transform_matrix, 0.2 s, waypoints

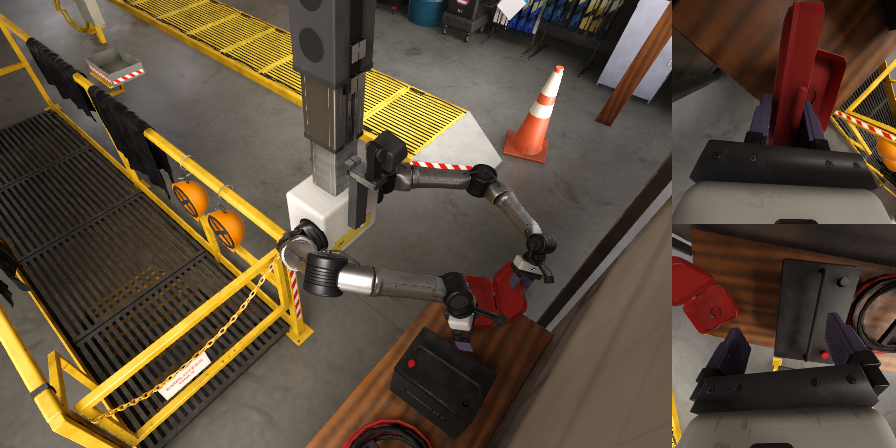R 616 -125 333, 40 14 -91, 34 -94 0, 94. L 642 272 121, 6 -48 -87, -78 -57 26, 30. Base. Camera 689 -739 1363, -44 48 -76, 74 67 -1
right matrix: 0.853 0.340 0.395 0.616 0.308 -0.940 0.144 -0.125 0.421 -0.001 -0.907 0.333; gripper: 0.094
left matrix: 0.627 -0.776 0.063 0.642 -0.663 -0.574 -0.480 0.272 0.409 0.260 -0.875 0.121; gripper: 0.030
base: 0.000 0.000 0.000

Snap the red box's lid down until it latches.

right matrix: 0.853 0.340 0.395 0.615 0.308 -0.940 0.144 -0.126 0.420 -0.001 -0.907 0.333
left matrix: 0.516 -0.857 -0.013 0.635 -0.753 -0.446 -0.484 0.254 0.409 0.260 -0.875 0.120; gripper: 0.000
base: 0.000 0.000 -0.001
